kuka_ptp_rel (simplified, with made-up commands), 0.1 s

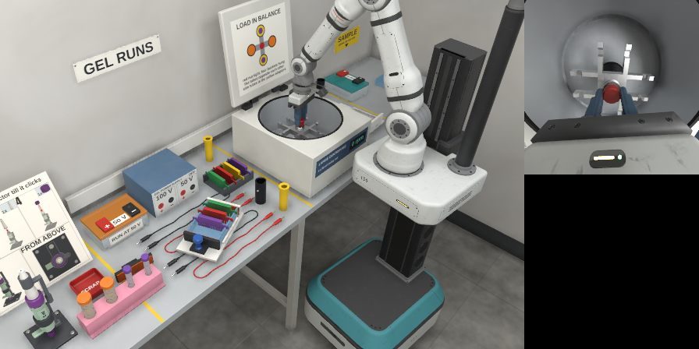R joints 77 19 129 0 33 -4, 149 -382 167, 0 1 -100, 96 28 0, 30. Torso joints 537. Base. Camera 1206 674 1117, -49 -60 -63, -77 64 0

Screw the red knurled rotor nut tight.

PTP_REL {A1 0.07, A2 0.07, A3 -0.13, A4 0.27, A5 0.26, A6 10.98}
GRIP(0.0)
